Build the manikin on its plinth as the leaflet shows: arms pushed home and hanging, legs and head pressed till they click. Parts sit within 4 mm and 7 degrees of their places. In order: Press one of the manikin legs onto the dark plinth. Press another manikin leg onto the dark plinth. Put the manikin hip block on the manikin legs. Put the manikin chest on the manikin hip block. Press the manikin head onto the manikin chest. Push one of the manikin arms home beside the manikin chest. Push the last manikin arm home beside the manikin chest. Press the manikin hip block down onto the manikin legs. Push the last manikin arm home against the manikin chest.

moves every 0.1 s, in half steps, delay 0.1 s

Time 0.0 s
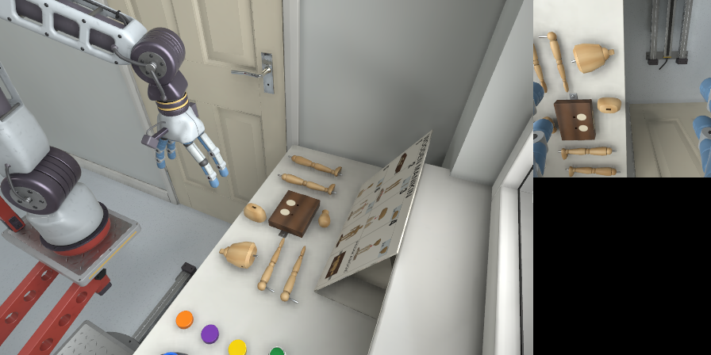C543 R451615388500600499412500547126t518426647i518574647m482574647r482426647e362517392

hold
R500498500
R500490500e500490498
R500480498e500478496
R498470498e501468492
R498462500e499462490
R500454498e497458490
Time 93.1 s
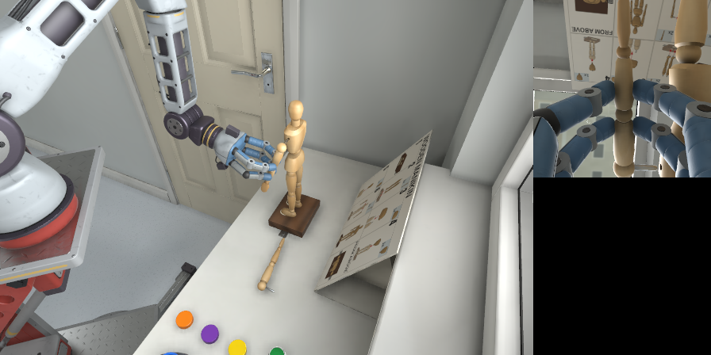C543 R494630402585533460539509592010t518489646i518515646m482515646r482487646e439514425

R501500501499502499500
R503498503497508500500
R503498506497508500500
R504498510
R505500512
R505500509
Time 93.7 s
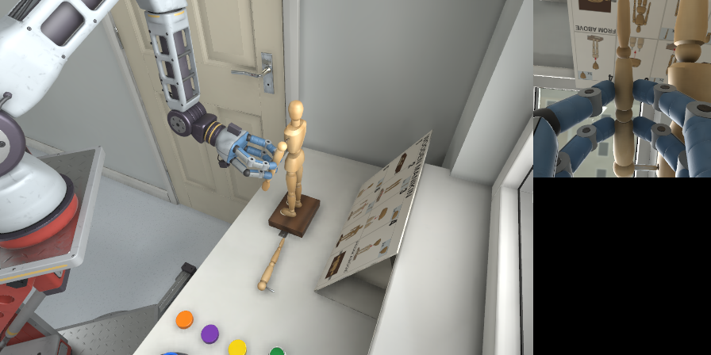C543 R494630403584532456543510590010t518489646i518515646m482515646r482487646e438514426

R505500509
R505500509
R504500507
R503502506
R504502507
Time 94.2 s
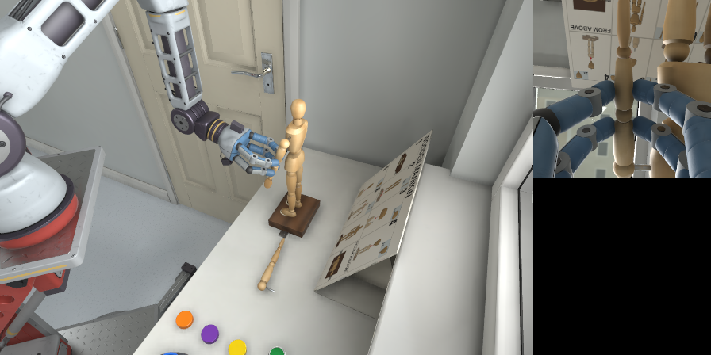C543 R496630405584532456543510590010t518489646i518515646m482515646r482487646e438514426

R504500507
R504500507
R504500507
R503500506
hold
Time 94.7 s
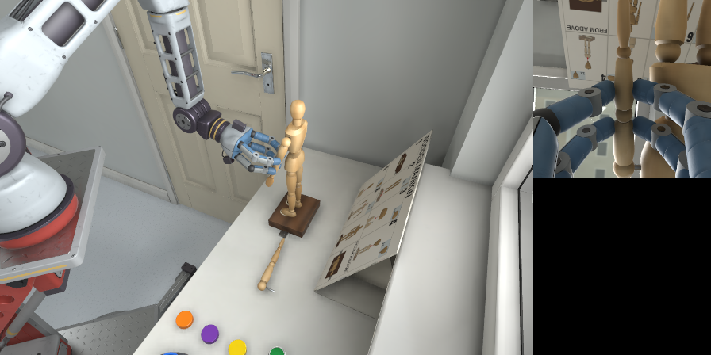C543 R496630407584532456543510590010t518489646i518515646m482515646r482487646e438515427

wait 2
R500500500t500507497i500489495m500488495r500510496
R501500501t500501500i500499500m500499500r500501500
Rt500499500i500501500m500501500r500499500
hold
Rt500499500i500501500m500500499
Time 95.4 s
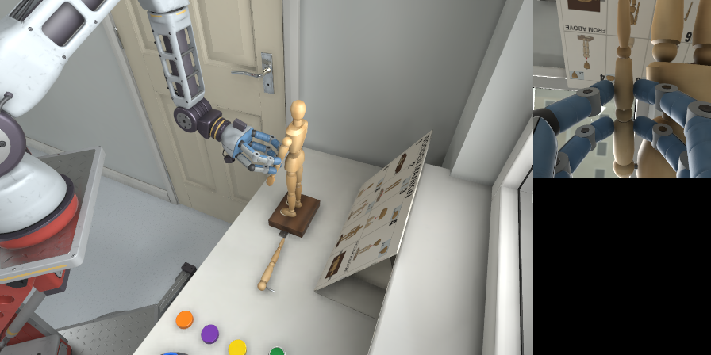C543 R497630407584532456543510590014t518487647i518517647m482517647r482485647e438515427

Rm500501500r500499500
Rt500495500i500504500m500505500r500495500
R499500501t500492500i500507500m500508500r500492500
R494498503i500506500m500505500r500494500
R487496507i500503500m500501500
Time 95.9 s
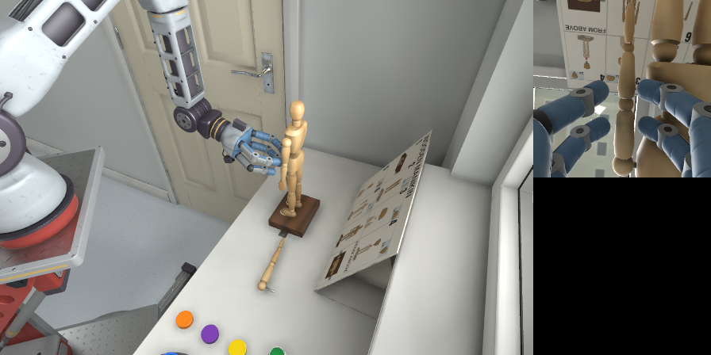C543 R497630408584532456543510590025t518480647i518522647m482523647r482480647e438515427

R478492509i500499500
R473490512
R477490511m500499500
R484494509
hold
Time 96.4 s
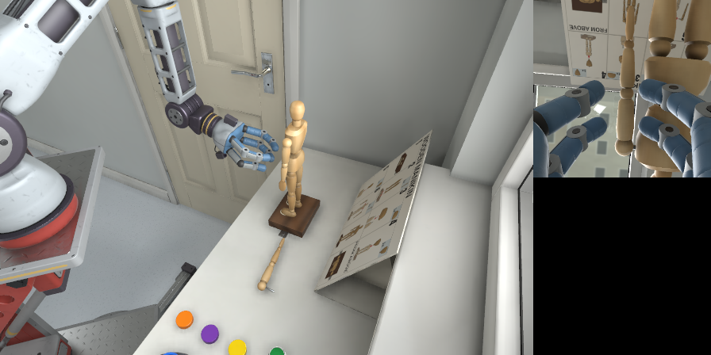C543 R491628410584532457543510590028t518478647i518522647m482522647r482478647e433513429

hold
hold
hold
hold
R495502494504506504500t500499500i500501500m500501500r500499500
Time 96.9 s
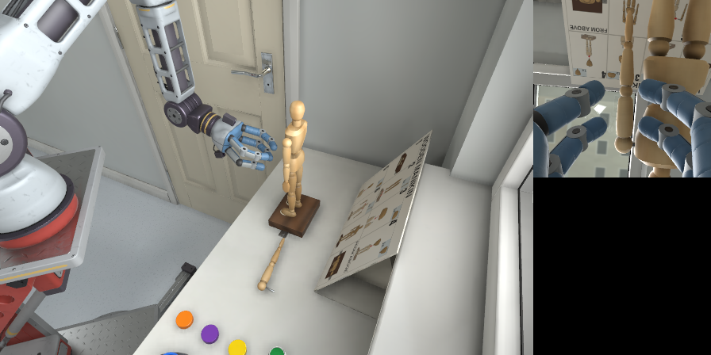C543 R490628411584532456543510590028t518478647i518522647m482522647r482478647e432512430

R492506488508514509500t500498500i500502500m500502500r500498500
R488510478512522516500
R484516471519530523500
R481522465529538528500
R482526463533544529500
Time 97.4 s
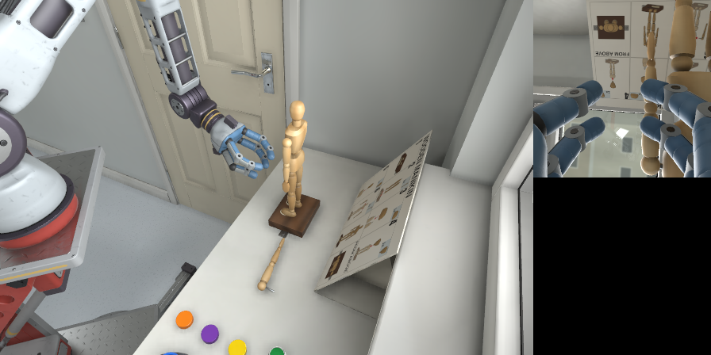C543 R487631405569549447558507581031t518476647i518524647m482524647r482476647e432507426

R486530458534548531500
R490532454537548531500
R495534450539550527500
R498538448537552525500
R499544446539552524500
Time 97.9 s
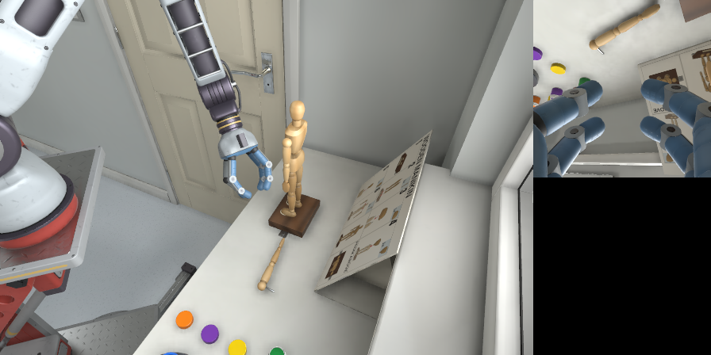C543 R483640394531578446585504553031t518476647i518524647m482524647r482476647e441500409

R501548442540554520500
R502554441542556516500
R508562444542556510500
R517572454541558503500
R525580463537558496500
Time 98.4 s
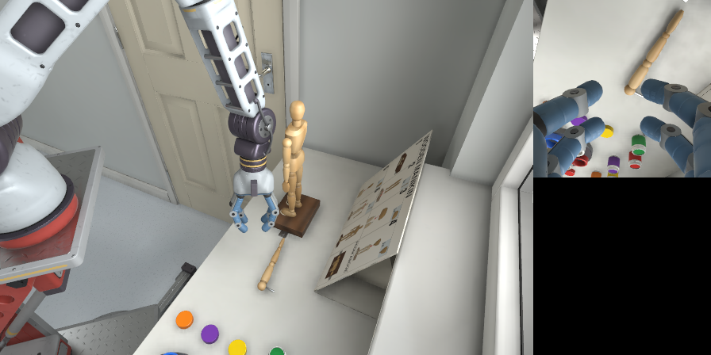C543 R483656378493597477600508502031t518476647i518524647m482524647r482476647e457503385

R531578471527552488500
R530568480519544485500
R526552490512532486500
R517536495505520490500
R506518500503510494500
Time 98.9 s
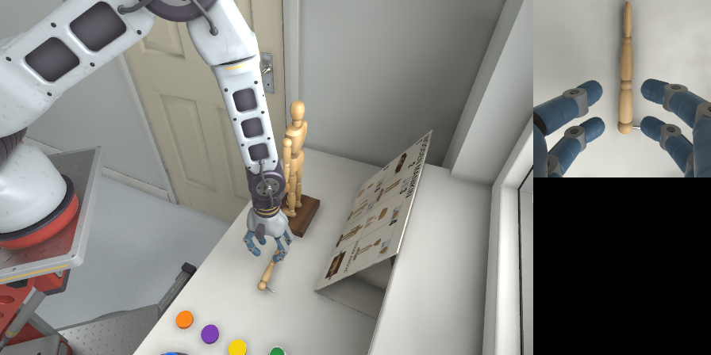C543 R490674373498600499593502463031t518476647i518524647m482524647r482476647e470518370

hold
R500500500500500500500
hold
hold
R500512500
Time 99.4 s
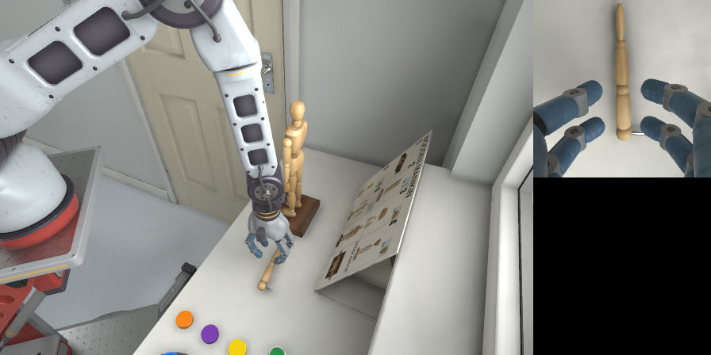C543 R491676373500600500592500461031t518476647i518524647m482524647r482476647e471520369

R500526500
R500540500
R500546500499498499500
R500544500
R501534501
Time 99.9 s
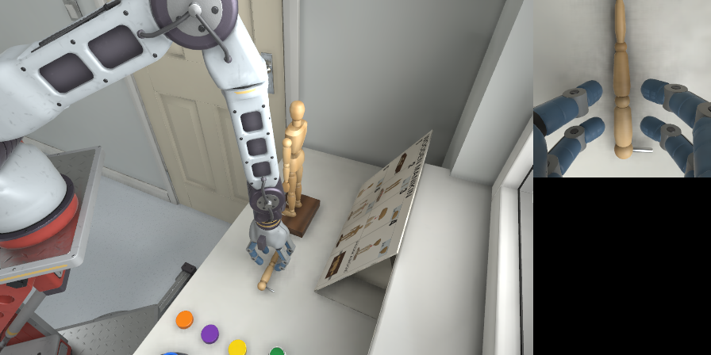C543 R491685373500600500592500462031t518476647i518524647m482524647r482476647e474527370

R500522500
R500512500
hold
hold
hold
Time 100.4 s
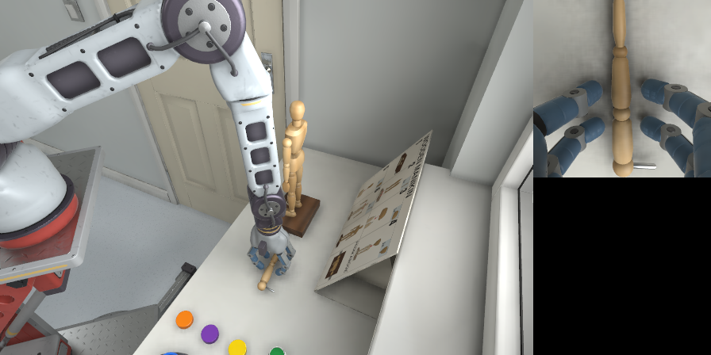C543 R491689373500600500592500462031t518476647i518524647m482524647r482476647e476532370

R500502500t500504500i500496500m500497500r500505500
Rt500506500i500495500m500495500r500506500
Rt500506500i500495500m500495500r500506500
Rt500506500i500495500m500495500r500506500
Rt500506500i500495500m500495500r500506500
Rt500506500i500495500m500495500r500506500
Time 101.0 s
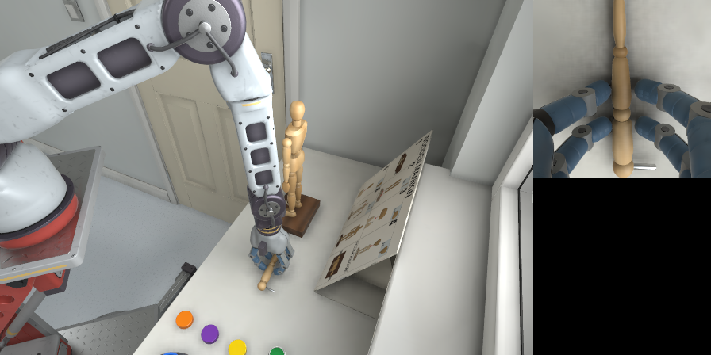C543 R491689373500600500592500462017t518484647i518518647m482518647r482483647e476532370

Rt500506500i500494500m500495500r500506500
Rt500504498i500494498m500495498r500506497
Rt500509495i500486494m500487494r500514493
Rt500514492i500479489m500479490r500521489
Rt500515492i500478489m500478490r500522489
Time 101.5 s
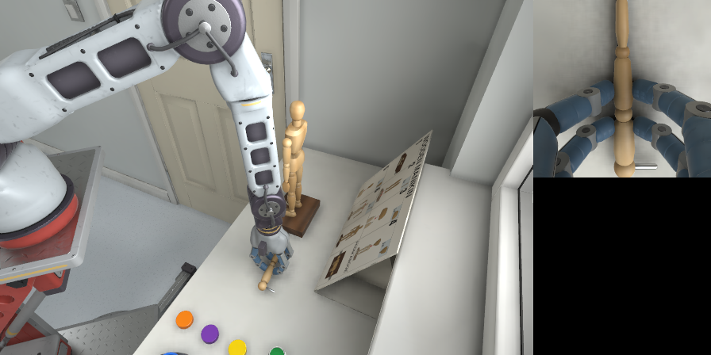C543 R491689373500600500592500462011t518488647i518515647m482516646r482487647e476532370

Rt500515493i500479490m500479491r500521490
hold
Rt500514494
hold
R499492501
R501480501500502500500
R510464499501512501500
R521452499500522503500
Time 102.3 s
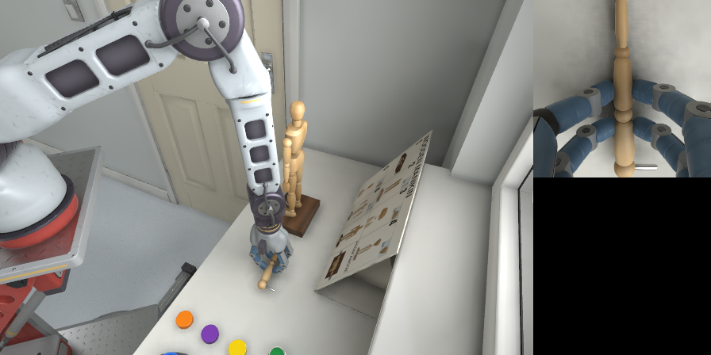C543 R491687373500600500592500461010t518488646i518514646m482515646r482487646e476530371

R537440507498536504500
R555432518498548507500
R571430532501556510500
R580434548504558510500
R584440561504556510500
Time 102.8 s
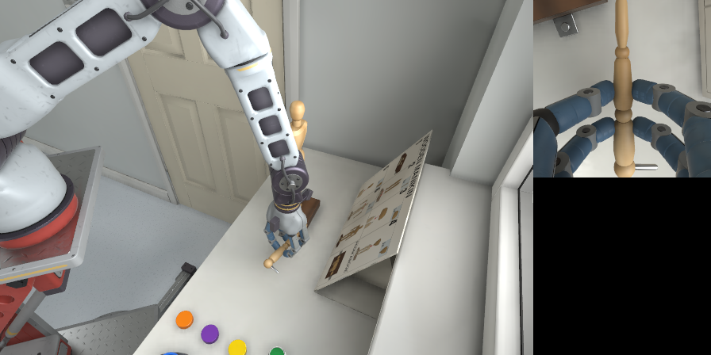C543 R503671377495600500572504431010t518488646i518514646m482515646r482487646e471520371

R582444568505552509500
R582444574507550510500
R579444576508548512500
R575444578508546512500
R571442579509544513500
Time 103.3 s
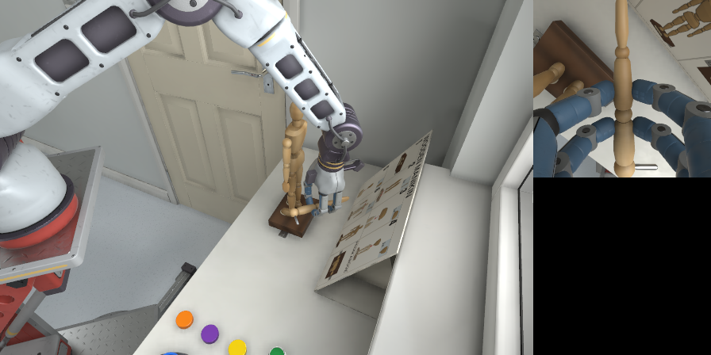C543 R523657393488599508534512407010t518488646i518514646m482515646r482487646e471522376

R564440583511544515500
R552436585511542517500
R532430587509540522500
R511426585508536526500
R487422575506532533500
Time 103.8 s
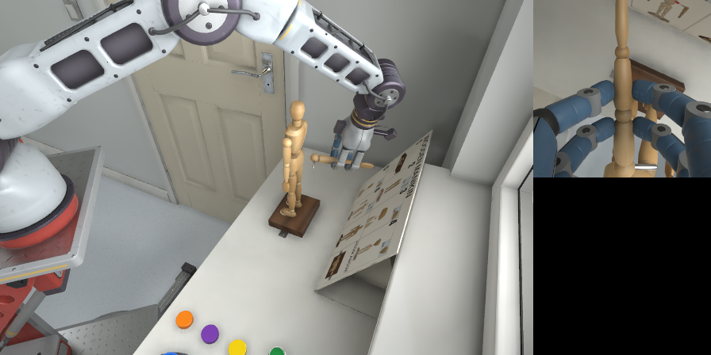C543 R540638419479595523487521403010t518488646i518514646m482515646r482487646e473530382

R465420562506526538500
R448416543504516543500
R437414526504510543500
R437424509504504540500
R443434501503498535500
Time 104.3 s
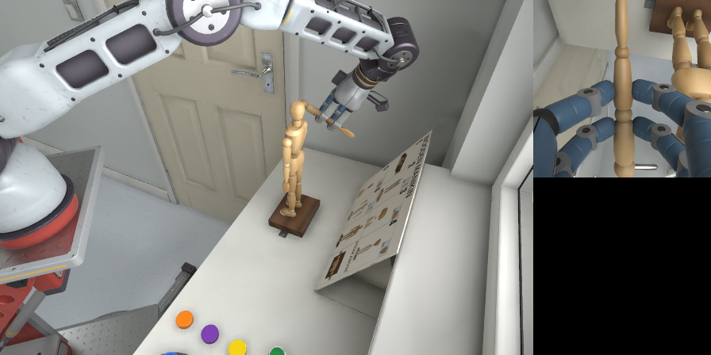C543 R529615434454583533460514409010t518488646i518514646m482515646r482487646e472531386

R459452494502498526500
R473470495502498517500
R485486495
hold
R499498499
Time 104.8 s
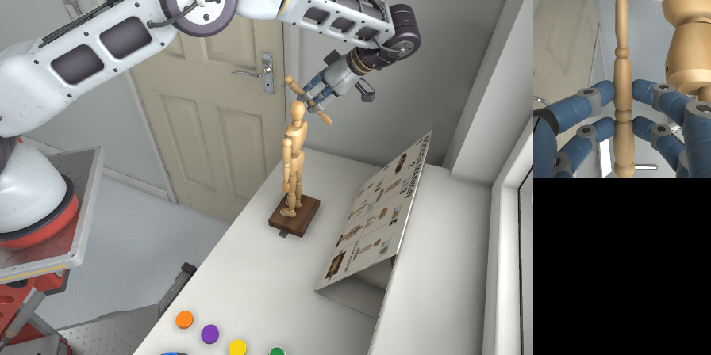C543 R519603433438571534458507409010t518488646i518514646m482515646r482487646e471528385

hold
R501502499
R506512497500498503500
R513522496
R521538494497498503500
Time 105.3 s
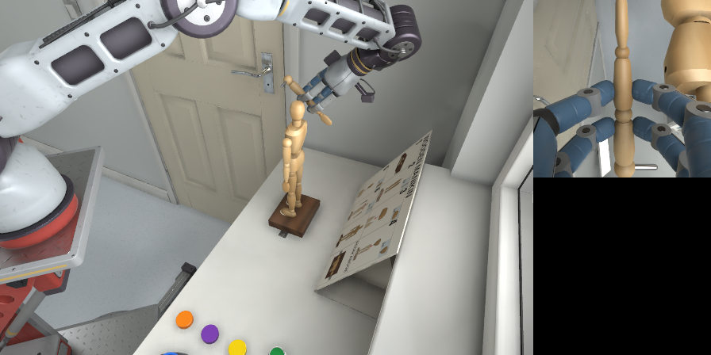C543 R519604433437570534459507409010t518488646i518514646m482515646r482487646e472530385

R526546492497496503500
R529552493498496504500
R529548493498496504500
R526546492498496504500
R513532493
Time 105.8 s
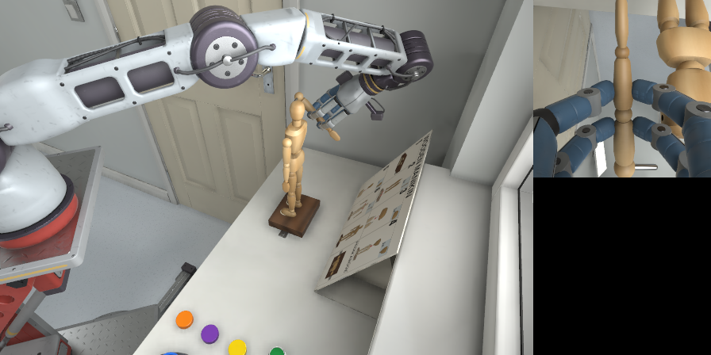C543 R525614431435569531461504408010t518488646i518514646m482515646r482487646e478553386

hold
R499498501500500500500
hold
hold
hold
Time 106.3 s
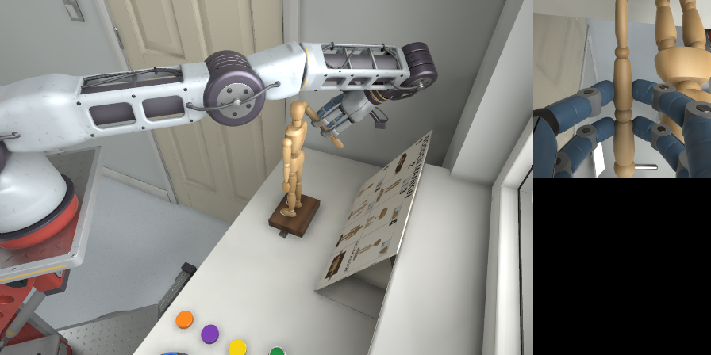C543 R527620430433569529463503407010t518488646i518514646m482515646r482487646e479568386

Re500486500
R499498499e504458502
Re507438502
Re508434503
R500500500e511438503
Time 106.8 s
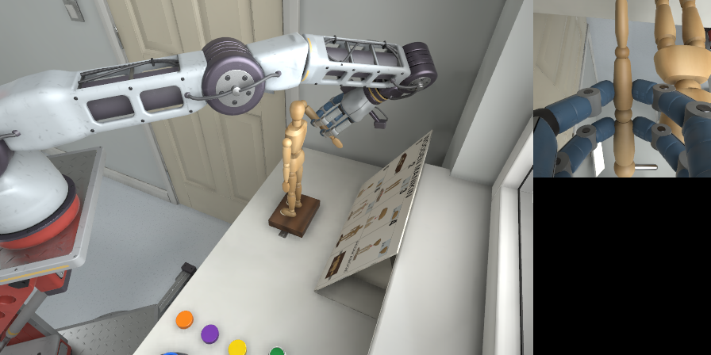C543 R527620430433568529463503407010t518488646i518514646m482515646r482487646e479560386

Re511442503
Re510450505
Re508460503
R499498501e507468502
Re506474503
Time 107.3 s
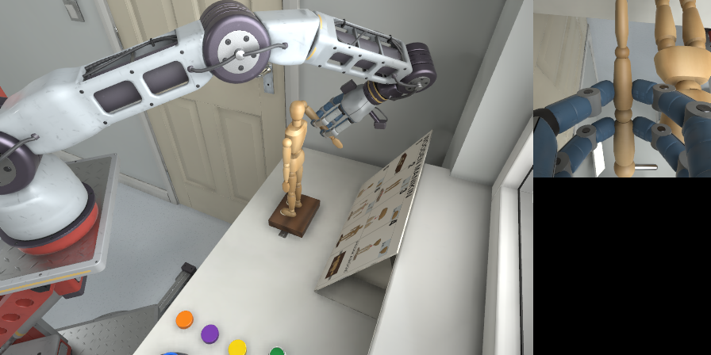C543 R527620430433568529463503407010t518488646i518514646m482515646r482487646e482547386

R500500500e506482503
Re504488502
Re503490500
hold
R500502500e501498501
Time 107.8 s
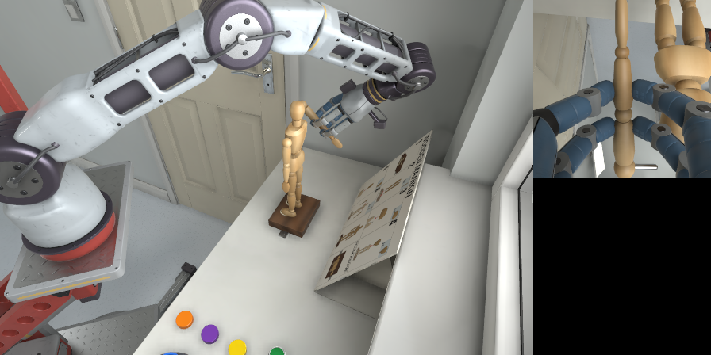C543 R527620430433569529463503407010t518488646i518514646m482515646r482487646e484542387

hold
hold
hold
hold
hold
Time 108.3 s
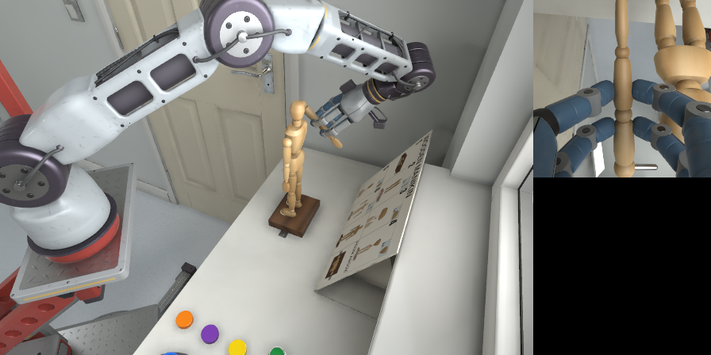C543 R527620430433569529463503407010t518488646i518514646m482515646r482487646e484541387

R504506499
R509514497499500501500
R514524498499498501500
R519528496499498501500
R516526496499498501500
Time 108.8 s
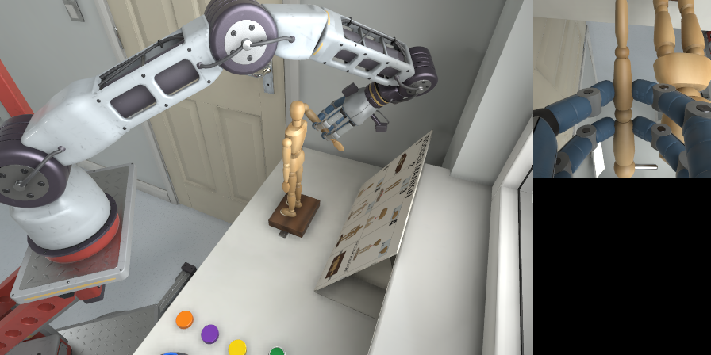C543 R529623430433568528463502407010t518488646i518514646m482515646r482487646e486546387

R510518496499498501500
R504510499
hold
R500500500
hold
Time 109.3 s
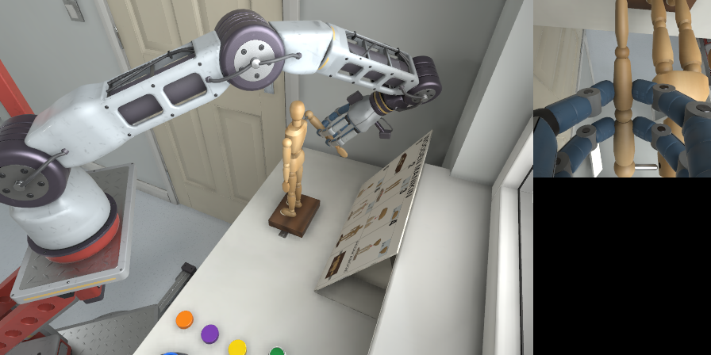C543 R531627429432568527464501407010t518488646i518514646m482515646r482487646e488552387

hold
R499500499503504500500
R496500496504506499500
R496498493
R495498491
R496500490
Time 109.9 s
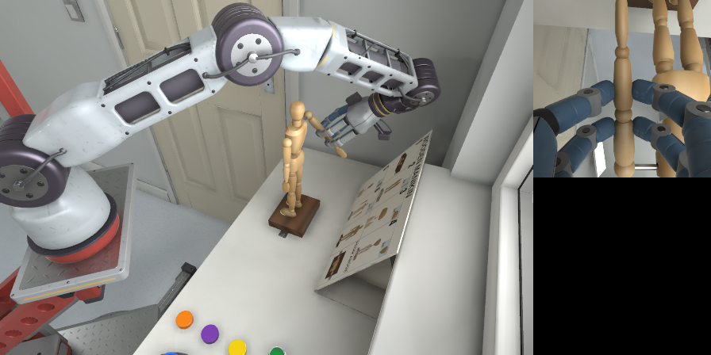C543 R530627428433568530462503408010t518488646i518514646m482515646r482487646e487549386

R496500490
R496500490
R495500491
R496500493
R497502494
